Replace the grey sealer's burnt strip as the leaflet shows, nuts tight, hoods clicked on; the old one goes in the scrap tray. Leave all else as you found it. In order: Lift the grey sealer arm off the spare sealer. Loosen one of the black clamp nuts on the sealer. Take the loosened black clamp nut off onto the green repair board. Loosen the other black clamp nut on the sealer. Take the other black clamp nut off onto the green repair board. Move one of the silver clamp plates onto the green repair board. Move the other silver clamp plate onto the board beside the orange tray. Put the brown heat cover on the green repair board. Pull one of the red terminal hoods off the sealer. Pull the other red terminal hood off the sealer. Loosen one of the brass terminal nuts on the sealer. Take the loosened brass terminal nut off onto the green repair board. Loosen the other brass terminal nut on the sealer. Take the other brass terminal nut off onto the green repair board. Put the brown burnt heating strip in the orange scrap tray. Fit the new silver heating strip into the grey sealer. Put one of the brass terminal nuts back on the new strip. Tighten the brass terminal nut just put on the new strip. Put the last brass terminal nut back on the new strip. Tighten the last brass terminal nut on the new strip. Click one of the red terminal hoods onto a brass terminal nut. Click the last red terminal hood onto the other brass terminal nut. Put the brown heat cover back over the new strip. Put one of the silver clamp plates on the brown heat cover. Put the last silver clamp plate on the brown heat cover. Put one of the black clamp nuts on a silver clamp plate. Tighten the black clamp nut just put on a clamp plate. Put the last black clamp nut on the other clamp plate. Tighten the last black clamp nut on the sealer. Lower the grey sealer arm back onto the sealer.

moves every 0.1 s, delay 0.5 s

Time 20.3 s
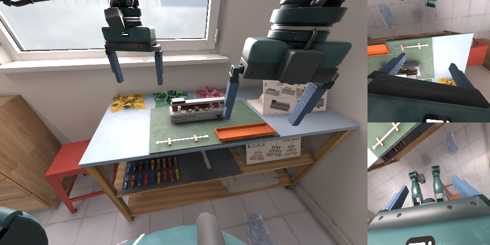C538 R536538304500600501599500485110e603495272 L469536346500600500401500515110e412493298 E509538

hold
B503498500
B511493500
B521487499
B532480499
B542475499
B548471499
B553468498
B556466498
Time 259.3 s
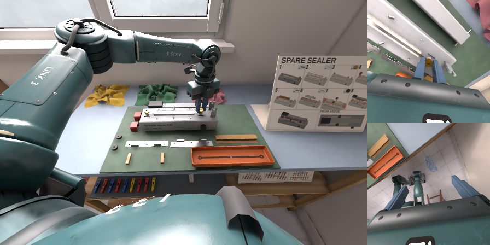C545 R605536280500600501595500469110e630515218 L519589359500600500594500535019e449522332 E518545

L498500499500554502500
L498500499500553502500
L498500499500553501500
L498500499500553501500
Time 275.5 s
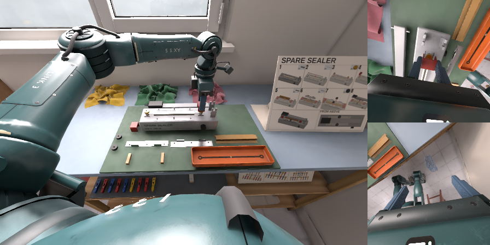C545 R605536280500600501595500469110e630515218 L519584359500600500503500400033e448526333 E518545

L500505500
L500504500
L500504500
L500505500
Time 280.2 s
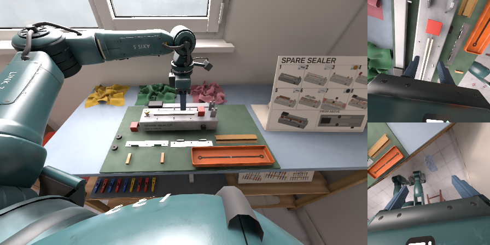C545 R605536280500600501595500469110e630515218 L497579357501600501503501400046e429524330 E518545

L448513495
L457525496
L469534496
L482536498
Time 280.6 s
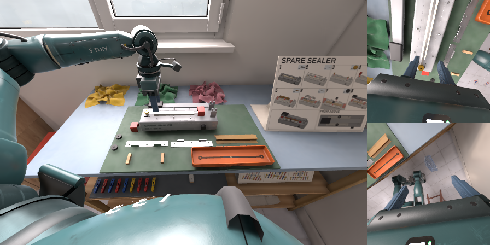C545 R605536280500600501595500469110e630515218 L472579354501600501503501400046e406526321 E518545

L492530499
L497520500
L499511500
hold
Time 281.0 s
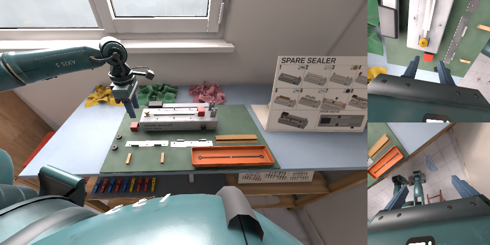C545 R605536280500600501595500469110e630515218 L451587352501600501503501400046e391531309 E518545

hold
hold
hold
hold
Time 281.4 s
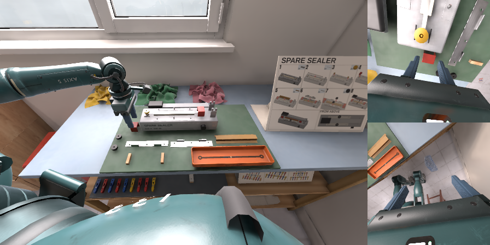C545 R605536280500600501595500469110e630515218 L448598352500600500503500400046e388536306 E518545

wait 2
L500504500
L500508500
L500513500
L501514500e502500502
L500511500
L500506500
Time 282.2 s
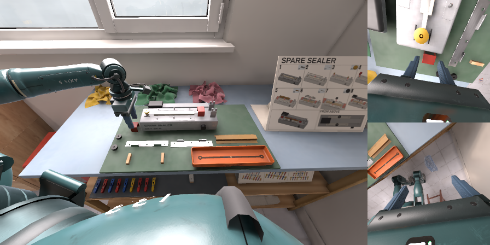C545 R605536280500600501595500469110e630515218 L448598352500600500503500400046e388536306 E518545

L500504500
hold
L500500500
L500500500499500500460
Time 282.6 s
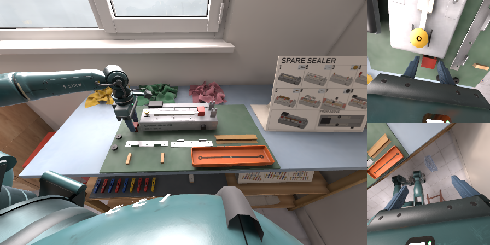C545 R605536280500600501595500469110e630515218 L448603352500600500503500400046e388537307 E518545

L500500500499500500460
L500500500500500500460
L500500500501500500466
hold
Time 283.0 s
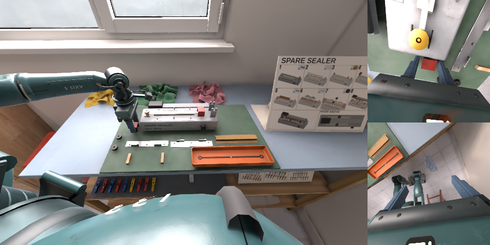C545 R605536280500600501595500469110e630515218 L448605352500600500503500400046e388537307 E518545

hold
hold
hold
L500496500
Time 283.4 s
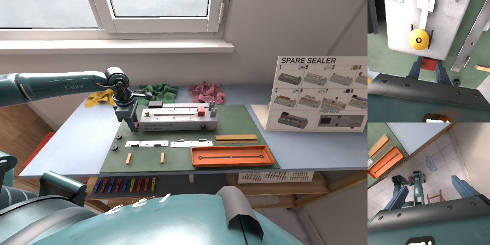C545 R605536280500600501595500469110e630515218 L448605352500600500503500400034e388537307 E518545

L500490500
L500479500
L500470500
L503462501
L508459503
L520464508
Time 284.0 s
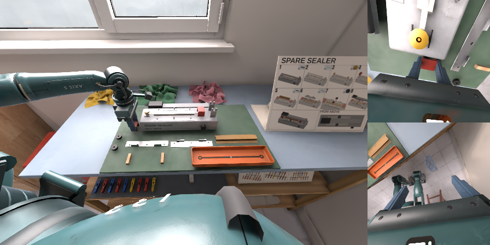C545 R605536280500600501595500469110e630515218 L448604352500600500503500400033e388537307 E518545

L530473512e523485522
L531489512e525487522
L526501510
L515507506
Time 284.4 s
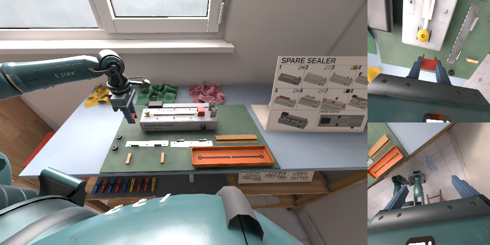C545 R605536280500600501595500469110e630515218 L449590352500600500503500400033e388534306 E518545

L506506503
L501503501
hold
L500501500
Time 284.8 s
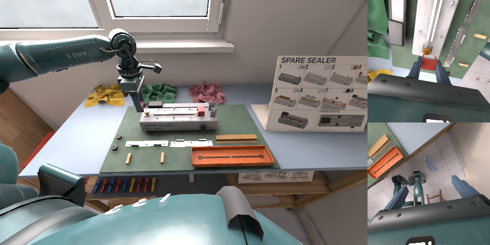C545 R605536280500600501595500469110e630515218 L460581356500600500503500400033e396529314 E518545

hold
hold
hold
hold
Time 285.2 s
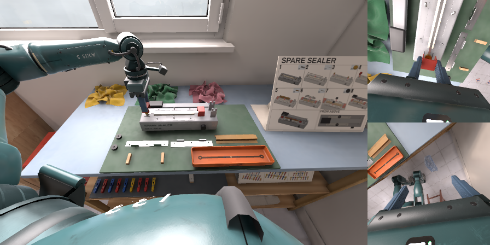C545 R605536280500600501595500469110e630515218 L463583358500600500503500400033e399529317 E518545

hold
L499502501499500500500
L499503501
L500505501
L500505500
L500505500
L500505500
L500505500
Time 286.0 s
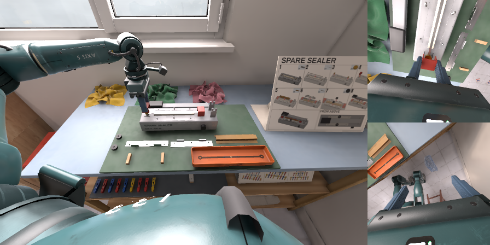C545 R605536280500600501595500469110e630515218 L463584358500600500503500400033e399529317 E518545

L500505500
L500505500
L500505500
L500505500
